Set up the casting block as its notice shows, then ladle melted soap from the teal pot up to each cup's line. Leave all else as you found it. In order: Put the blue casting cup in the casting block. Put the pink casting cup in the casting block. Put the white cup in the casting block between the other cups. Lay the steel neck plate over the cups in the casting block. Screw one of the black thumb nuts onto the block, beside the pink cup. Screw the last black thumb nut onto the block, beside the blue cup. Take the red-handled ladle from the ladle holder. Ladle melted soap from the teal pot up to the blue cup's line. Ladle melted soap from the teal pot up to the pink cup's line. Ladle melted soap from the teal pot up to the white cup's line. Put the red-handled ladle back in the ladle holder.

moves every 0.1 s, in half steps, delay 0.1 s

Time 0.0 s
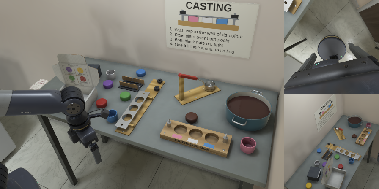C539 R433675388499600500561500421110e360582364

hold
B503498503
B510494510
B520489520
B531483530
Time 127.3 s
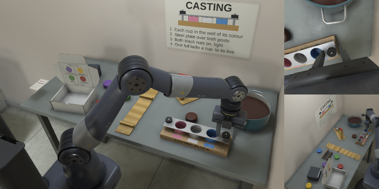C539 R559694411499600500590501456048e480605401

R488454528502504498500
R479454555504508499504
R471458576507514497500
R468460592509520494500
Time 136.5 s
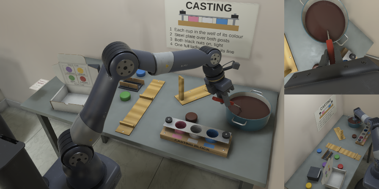C539 R565679439532594493542479412019e470600414

R496502497510504500500
R498500500504502501500
hold
R498494500
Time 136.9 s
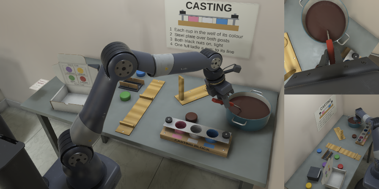C539 R564680439532595498539485409019e469599412

R498488500
R500486500
R500486500
R498486498
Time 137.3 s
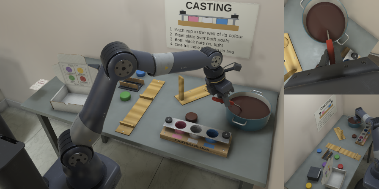C539 R564678439532595498539485409019e469599412

R498484498
R498484500
R498484500
R498484500
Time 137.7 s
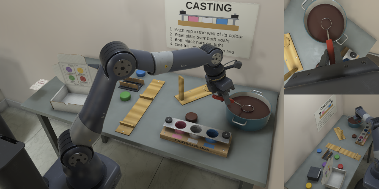C539 R564675439532595498539485409019e468598412

R498486498
R498486498502500498500
R498486500504502499500
R498484500506504499500
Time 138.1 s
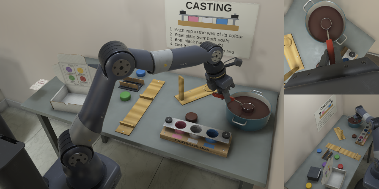C539 R564672439532595499539486409019e467597411

R498482498510506500500
R496480497514508501500
R496480497514508501500
R496480497512506500500
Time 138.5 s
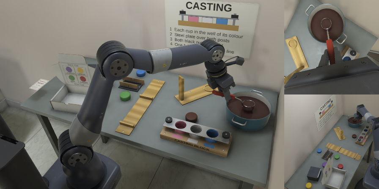C539 R564669439532595505534493406019e466597409

R498482498512506500500
R498484500508506500500
R498488500504502499500
R498490500
